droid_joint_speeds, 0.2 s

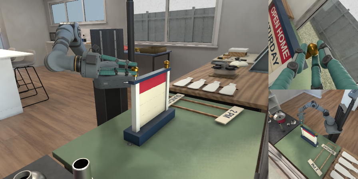R joints 66 -61 46 79 45 108 -70, 564 108 332, 1 99 -15, 0 15 99, 27. Torso joints 668. Base. Camera 1276 29 489, -94 11 -32, 12 99 -2

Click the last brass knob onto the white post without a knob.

[0.01, -0.01, 0.05, 0.02, 0.01, -0.01, -0.06, 1.00, 0.000, 0.000, 0.000, 0.00]
